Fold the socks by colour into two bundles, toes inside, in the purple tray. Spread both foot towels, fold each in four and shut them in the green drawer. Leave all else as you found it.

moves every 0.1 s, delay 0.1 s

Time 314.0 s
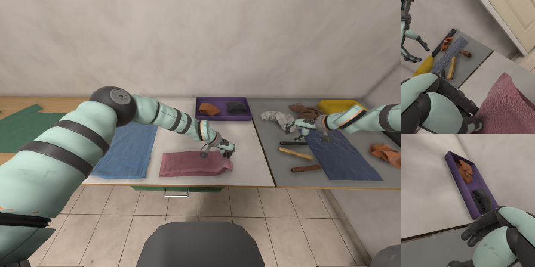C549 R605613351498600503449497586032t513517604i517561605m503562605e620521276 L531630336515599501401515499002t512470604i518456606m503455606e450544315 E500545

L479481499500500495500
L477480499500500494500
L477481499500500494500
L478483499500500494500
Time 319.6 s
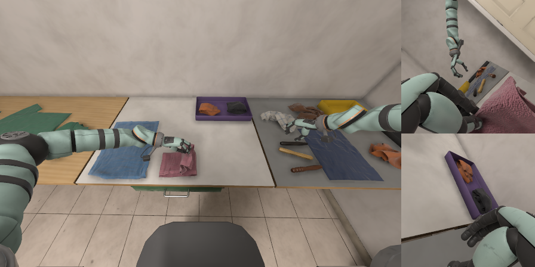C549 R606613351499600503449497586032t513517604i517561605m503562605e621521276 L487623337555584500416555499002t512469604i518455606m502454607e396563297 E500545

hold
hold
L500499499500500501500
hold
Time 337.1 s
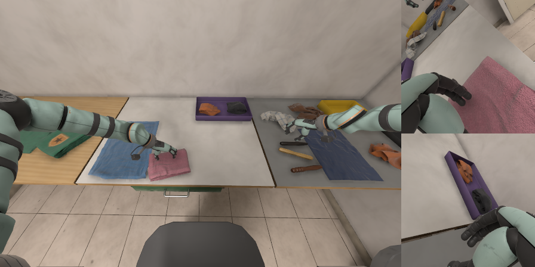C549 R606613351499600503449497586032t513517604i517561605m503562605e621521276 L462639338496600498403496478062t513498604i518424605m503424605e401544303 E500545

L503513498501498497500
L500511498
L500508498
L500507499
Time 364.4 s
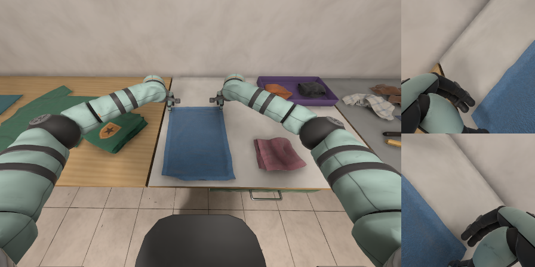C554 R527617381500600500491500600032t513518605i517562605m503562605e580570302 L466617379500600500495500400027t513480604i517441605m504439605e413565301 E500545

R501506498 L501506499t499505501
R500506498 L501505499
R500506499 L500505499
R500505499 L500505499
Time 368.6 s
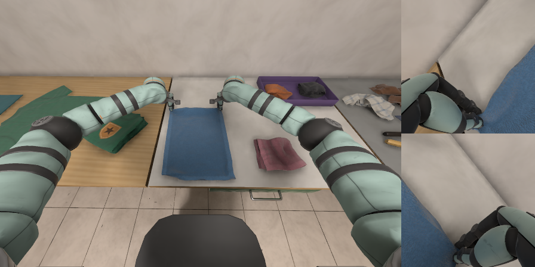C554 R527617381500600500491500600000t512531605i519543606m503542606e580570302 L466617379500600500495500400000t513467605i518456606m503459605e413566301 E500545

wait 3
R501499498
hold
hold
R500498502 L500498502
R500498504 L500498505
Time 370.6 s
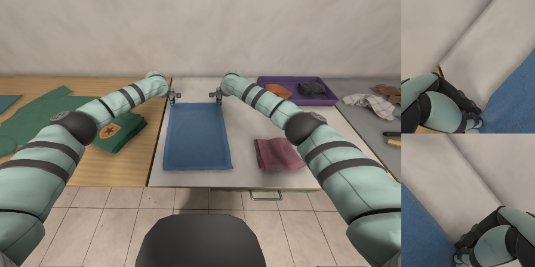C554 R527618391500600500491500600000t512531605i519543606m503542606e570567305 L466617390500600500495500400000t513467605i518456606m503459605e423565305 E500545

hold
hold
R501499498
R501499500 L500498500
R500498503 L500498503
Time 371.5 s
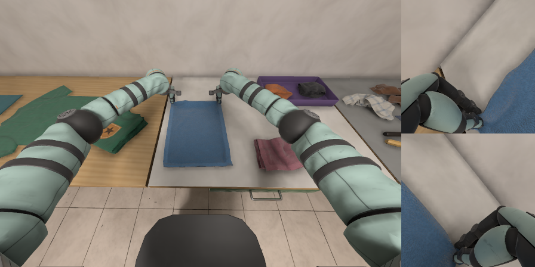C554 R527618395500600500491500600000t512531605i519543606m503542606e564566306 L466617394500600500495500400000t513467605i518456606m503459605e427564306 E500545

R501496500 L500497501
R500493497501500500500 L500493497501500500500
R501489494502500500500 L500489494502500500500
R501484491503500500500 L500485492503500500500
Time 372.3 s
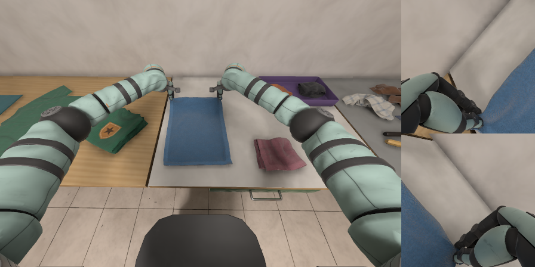C554 R527608391499600506491494599000t512531605i519543606m503542606e575564305 L466608390500600506495506400000t513467605i518456606m503459605e419561304 E500545

R501482484504500500500 L500482484504500499500
R501481482504500501500 L501481481504500499500
R501481480505500501500 L501481479505500500500
R501482478505500501500 L501482478505501500500
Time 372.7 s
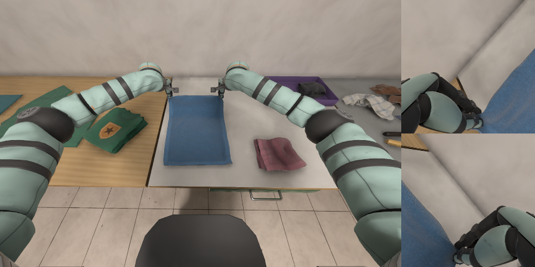C554 R527600384499599514491486599000t512531605i519543606m503542606e584564303 L466600383501599514495514401000t513467605i518456606m503459605e410559301 E500545

R501484477505500501500 L501484477505501500500
R501487477505500500500 L501487477505500500500
R501490476505500500500 L501490476505500500500
R501492476505500501500 L501492476505500500500
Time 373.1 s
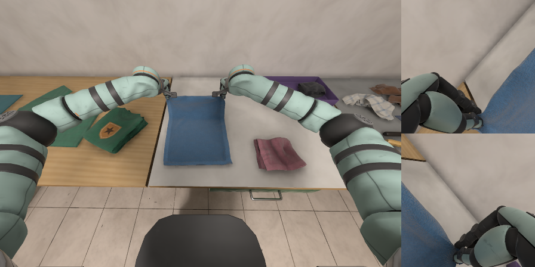C554 R528595374498598522491478597000t512531605i519543606m503541606e592565300 L466595373501598522495522403000t513467605i518456606m503459605e403558298 E500545

R501493475505500501500 L501494475505500499500
R502495473505500500500 L502495473505500499500e489500492
R501496473505500500500 L501496472504500500500
R501496473504500501500e511502492 L501495474504500500500
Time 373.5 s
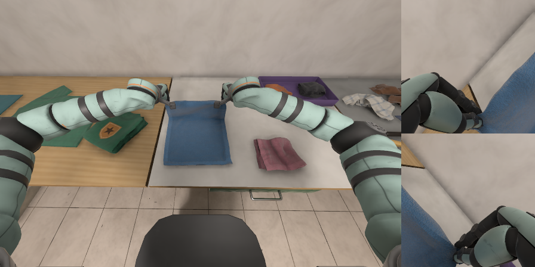C554 R528593363497595530492470595000t512531605i519543606m503541605e598567295 L466593362502595530495530405000t513467605i518456606m503459605e397559294 E500545

R501497475504500501500 L501496476505500500500
R501497479504500500500 L501497478504500500500
R501497484503500500500 L501498484502500500500
L500498493501500500500
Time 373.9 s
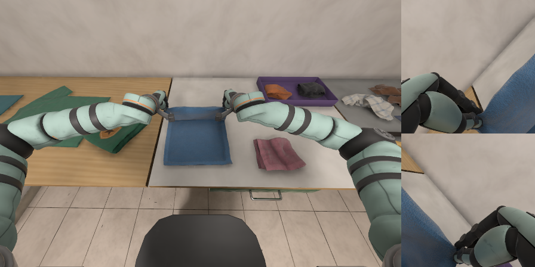C554 R528592355497593536492464593000t512531605i519543606m503541605e602569293 L467592354502594535495535407000t513467605i518456606m503459605e394560291 E500545

hold
hold
R500499499
hold
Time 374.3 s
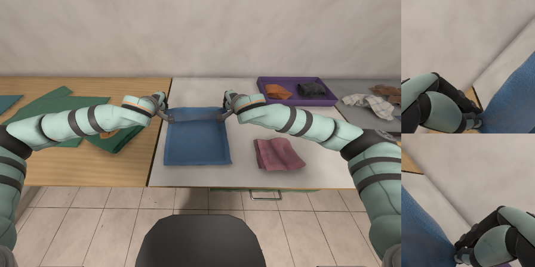C554 R528592355497593536492464593000t512531605i519543606m503541605e602569292 L467592353502593536495536407000t513467605i518456606m503459605e394560291 E500545

hold
hold
hold
hold
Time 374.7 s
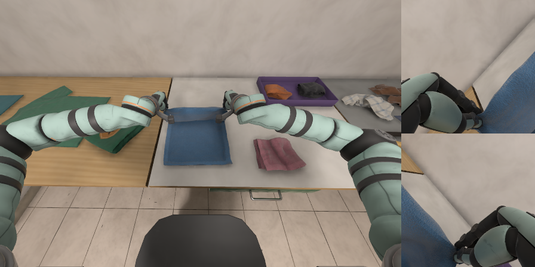C554 R528592355497593536492464593000t512531605i519543606m503541605e602569292 L467592354502593536495536407000t513467605i518456606m503459605e394560291 E500545

hold
hold
R500500491501500500500 L501500492502500500500
R501502484503500500500 L501502484503500500500
R501502479504500500500 L500503479503500500500
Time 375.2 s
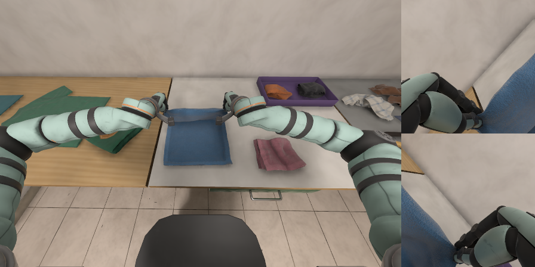C554 R528593351497593538492462592000t512531605i519543606m503541605e603570291 L467593350502593538495538408000t513467605i518456606m503459605e393562289 E500545

R501503477504500501500 L501503477504500500500
R501504476505500501500 L501504476505500500500
R500504475505500500500e505510492 L501505476505500500500e497510494
R500505475504500500500t507543472e504509492 L501505476504500500500e498510495
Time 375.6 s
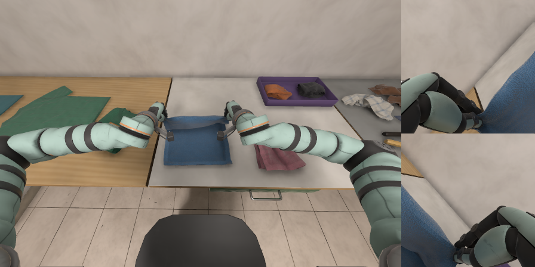C554 R528595341496590544492456589000t512532605i519543606m503541606e605575287 L467595341503590544495544410000t513467605i518456606m503459605e391566286 E500545

R501506475504500500500e504512490 L502505476504500500500e499513494
R501505477504500500500e503513490 L502505477504500500500e500514493
R501506478503500501500e502512491 L501506478504500500500e500514493
R500508480503500501500e502512491 L500508481503500500500e500513493
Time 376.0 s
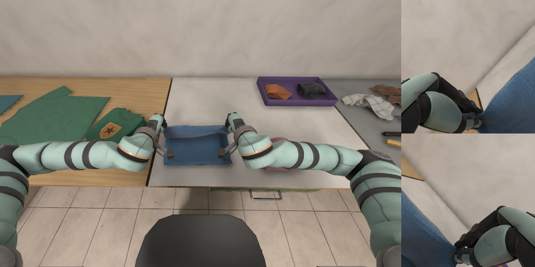C554 R529598331495587549492451587000t512532605i519543606m503541606e607580283 L467598331503587550495550413000t513467605i518456606m503459605e390572283 E500545

R500510482503500500500e501512491 L501510483502500500500e501513493
R501511483502500500500 L501511483502500500500
R501513483502500500500 L501513483502499500500e501520488
R501514484502500500500 L501514484502499500500e502527482
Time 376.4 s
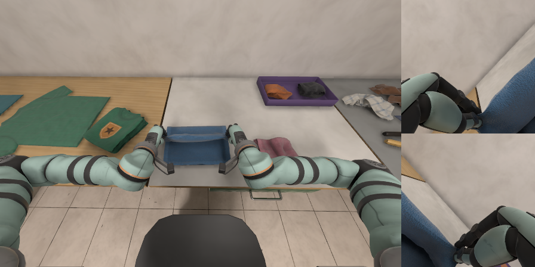C554 R529603324495585552492447585000t512532605i519543606m503541606e608586278 L468603324503585552496552415000t513467605i518456606m503459605e390579279 E500545

R501515484502500500500 L501515484502500500500e501526480
R501516484502500500500 L501515485502500500500
R501515486502500500500 L501515486502500500500
R501514487502500500500 L501515486502500500500
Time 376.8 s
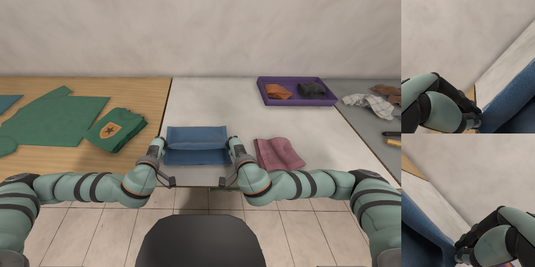C554 R529611318495583555492445583000t512532605i519543606m503541606e608590273 L468610318503584555496555417000t513467605i518456606m503459605e391588272 E500545

R500514487 L501514487502500500500
R500513488501500500500e500505494 L501512489
R501509490e500503496 L500510490501500500500
R501505494501500500500e500502497 L500505494
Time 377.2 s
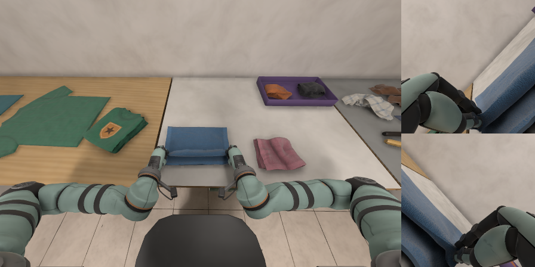C554 R529616313495582556492443582000t512532605i519543606m503541606e608593270 L468616313503582557496557418000t513467605i518456606m503459605e391592268 E500545

hold
L500499499
hold
R500498499
hold
R500498500
R500497502499500500500 L500497500499500500500
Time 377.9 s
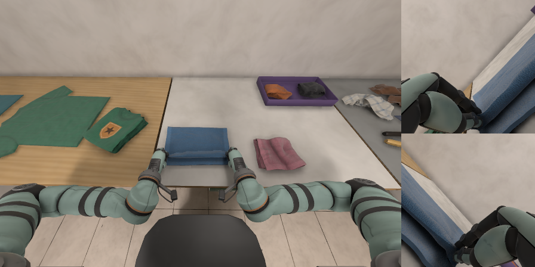C554 R529617313495582557492443582000t512532605i519543606m503541606e609593269 L468617312503582557496557418000t513467605i518457606m503459605e391592268 E500545

R500496504497500500500 L500497500498500500500
R500495506497500500500 L500497500497500500500
R499495506497500500500 L500496500497500500500
R499495506497500500500 L501496500497500500500
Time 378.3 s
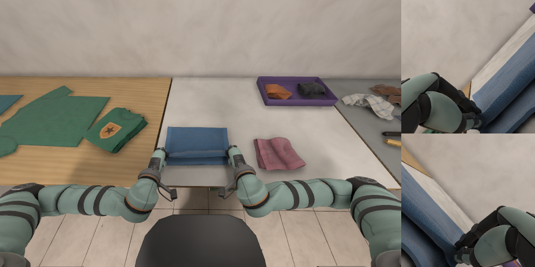C554 R529616315495584553492446584000t512532605i519543606m503541606e608592271 L468616313503584554496554416000t513467605i518457606m503459605e391592268 E500545

R500495505498500500500 L500496500497500500500
R501495505498500499500 L500496500498500500500
R500497503498500499500 L500497500498500500500
R500498501
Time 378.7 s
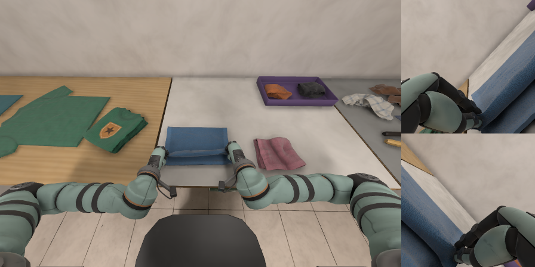C554 R529615318495587550492450586000t512532605i519543606m503541606e608591273 L468615313503586550496550414000t513467605i518457606m503459605e391591269 E500545

L500499499
hold
hold
R500491504e500494507 L501491506e502510490
R499484511 L500483513e507522479
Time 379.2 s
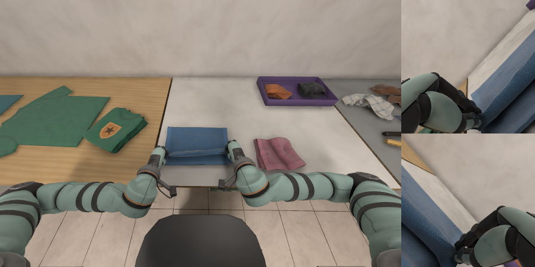C554 R529614318496587549492450586000t512532605i519543606m503541606e608590274 L468615314503587550496550413000t513467605i518457606m503459605e392593267 E500545

R499480514499500500500 L498479516499500500500e510520483
R499477516 L498476518e508508500
R499476517499500500500 L499475520
R499478519 L499477522500500501500
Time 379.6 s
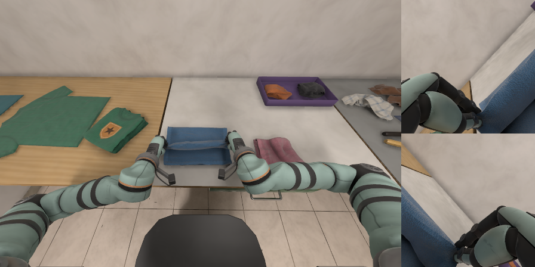C554 R529605325496587548492451587000t512532605i519543606m503541606e607585280 L468606322503588548496548412000t513467605i518457606m503459605e395598266 E500545

R500481519499500500500 L499480522499500501500
R500484519499500500500 L499483522499500500500
R499488520499500500500e498485512 L499487523498500500500e501486518
R499491523498500500500 L499490524498500500500e500485518
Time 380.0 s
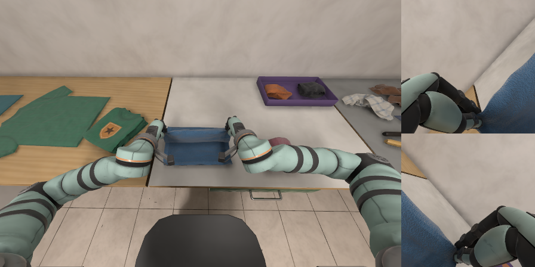C554 R529598334496589546492454588000t512532605i519543606m503541606e606579284 L467598332502589546495546411000t513467605i518457606m503459605e397593273 E500545

R499493526497500500500 L499491527497500500500
R499494527496500500500 L498492529496500500500
R499494528496500500500 L498492529496500500500
R499494527497500499500 L499493528497500500500
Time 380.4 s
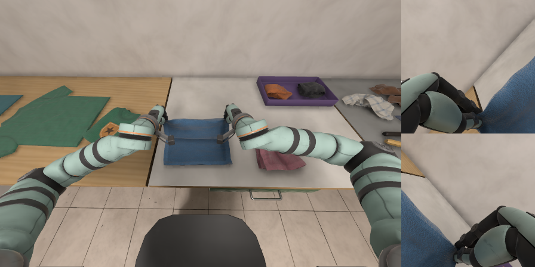C554 R528596346496591541492459591000t512532605i519543606m503541606e604573289 L467595344502591541495541409000t513467605i518457606m503459605e399588281 E500545

R499494524497500499500 L499494526497500500500e505487515
R500495521497500500500 L499494521497500500500e504488513
R500496515498500500500 L499495515498500500500e504492509
R500497508499500500500 L500497509
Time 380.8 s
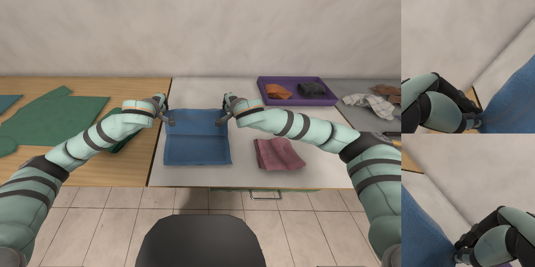C554 R528595356497593536492463593000t512532605i519543606m503541606e601569292 L467593355502593536495536407000t513467605i518457606m503459605e401583286 E500545

R500499500 L500498500
R500500492501500500500 L501499491502500500500
R501501485503500500500e505502495 L501501484503500500500
R501502481504500501500 L500503478504500500500
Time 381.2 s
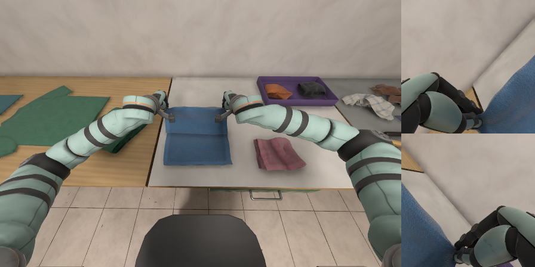C554 R528595356497593537492463593000t512532605i519543606m503541606e602570292 L467594354502593537495537407000t513467605i518457606m503459605e400584284 E500545

R501504477505500501500 L501504473505500500500
R501506473505500500500 L501506471505500500500
R501506472505500500500 L501506470505500500500
R501507473505500500500 L501506470505500500500e494511484
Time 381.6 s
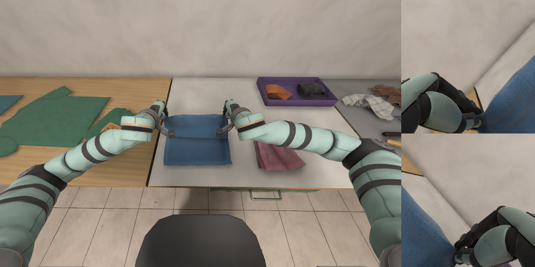C554 R528598346496590544492456589000t512532605i519543606m503541606e605576287 L467596343502590544495544410000t513467605i518457606m503459605e397591277 E500545

R501507475505500501500e504512490 L502507472504500499500e495510485
R500507477504500501500e504511491 L501507475504500500500e497510485
R500508478503500500500e502512490 L501508478503500500500e497509485
R501509480503500500500e502512490 L501511480503500500500e497508486
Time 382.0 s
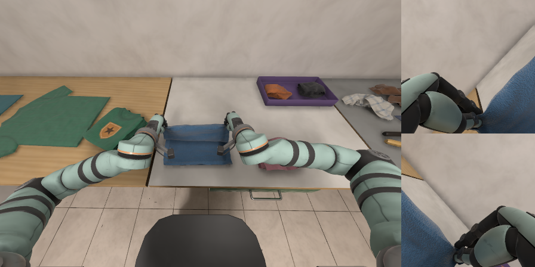C554 R528601335495587550492450586000t512532605i519543606m503541606e607581282 L467599332503586550496550414000t513467605i518457606m503459605e395595270 E500545

R501512481503500500500e502512489 L501513480503500500500e497508485
R501514482502500500500e502512489 L501515481502500500500e497508485
R501515482502500500500e501511488 L501516482502500500500e498507485
R501516482502500500500e501511488 L501517483502500500500e498506485
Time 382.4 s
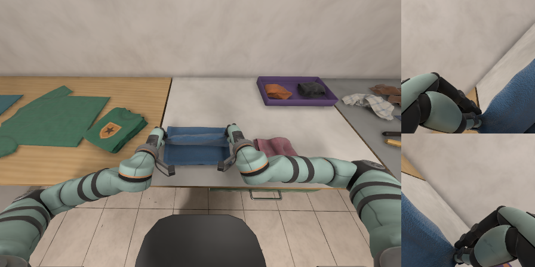C554 R529607327495585553492447584000t512532605i519543606m503541606e608587277 L468606324503584554496554416000t513467605i518457606m503459605e394598263 E500545

R501515483502500500500e501510489 L501517484502500500500e498505487
R501514485502500500500e501509490 L501516485502500500500e498504488
R500513487502500500500e501508491 L501514486e498504489
R500511488 L501511488501500500500e499503491
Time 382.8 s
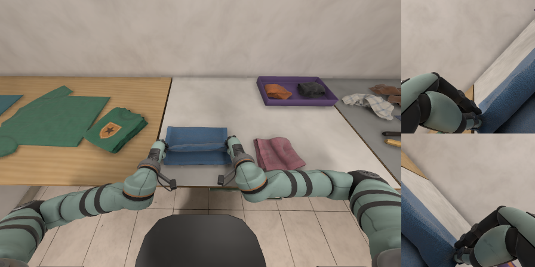C554 R529614321495583556492444582000t512532605i519543606m503541606e608591272 L468614317503583556496556417000t513467605i518457606m503459605e393600257 E500545

R501505493501500500500 L501506493
R500500497
R500499499 L500499499
hold
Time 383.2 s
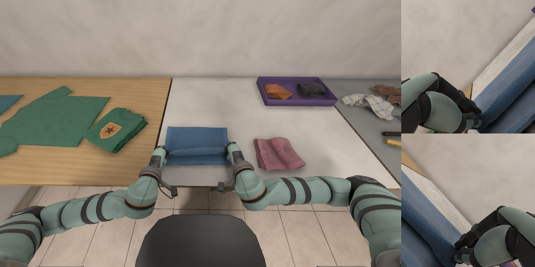C554 R529616318495582557492443582000t512532605i519543606m503541606e608592271 L468616315503582557496557418000t513467605i518457606m503459605e393601256 E500545

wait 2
Rt506539476i495473484m501489492 Lt505462477i496526485m501511493
Rt503519490i498491495m501501497 Lt502482491i498509495m500499498
R500498498499500500500t501495498i499510499m500516500 Lt500507499i499489500m500484501
Rt500485499i500518500m499519500 L500498499t500517499i499482499m500480500
